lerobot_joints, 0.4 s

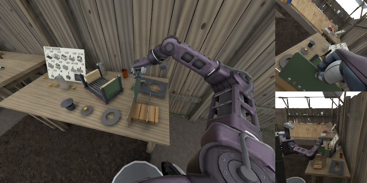R joints 82 65 -61 110 103 -66 -12, 472 -169 1020, 8 13 -99, 53 83 16, 0, tips 13 34 104, 20 43 106, 5 43 105, -8 36 47, -18 35 43. Torso joints 583. Base. Head -22 46. Camera 125 -33 1305, 65 -26 -72, -37 -93 0
{"j1.pos": 81.6, "j2.pos": 64.6, "j3.pos": -61.2, "j4.pos": 110.3, "j5.pos": 103.2, "j6.pos": -66.1, "j7.pos": -12.0, "grip.pos": 0, "thumb_x.pos": 13.0, "thumb_y.pos": 34.5, "thumb_z.pos": 103.6, "index_x.pos": 19.6, "index_y.pos": 43.5, "index_z.pos": 105.7, "middle_x.pos": 5.0, "middle_y.pos": 43.5, "middle_z.pos": 104.8, "ring_x.pos": -8.1, "ring_y.pos": 35.6, "ring_z.pos": 47.4, "little_x.pos": -18.3, "little_y.pos": 35.0, "little_z.pos": 42.7, "t1.pos": 582.9, "forward.pos": 0.0, "left.pos": 0.0, "turn_left.pos": 0.0, "pan.pos": -21.9, "tilt.pos": 45.9}

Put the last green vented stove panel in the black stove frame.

{"j1.pos": 82.2, "j2.pos": 50.8, "j3.pos": -62.7, "j4.pos": 91.7, "j5.pos": 99.4, "j6.pos": -67.5, "j7.pos": -18.6, "grip.pos": 0, "thumb_x.pos": 18.9, "thumb_y.pos": 71.4, "thumb_z.pos": 77.7, "index_x.pos": 13.8, "index_y.pos": 20.5, "index_z.pos": 92.6, "middle_x.pos": 3.1, "middle_y.pos": 24.5, "middle_z.pos": 91.5, "ring_x.pos": -8.2, "ring_y.pos": 35.8, "ring_z.pos": 47.2, "little_x.pos": -18.0, "little_y.pos": 35.0, "little_z.pos": 42.7, "t1.pos": 583.1, "forward.pos": 0.0, "left.pos": 0.1, "turn_left.pos": 0.0, "pan.pos": -21.8, "tilt.pos": 45.9}
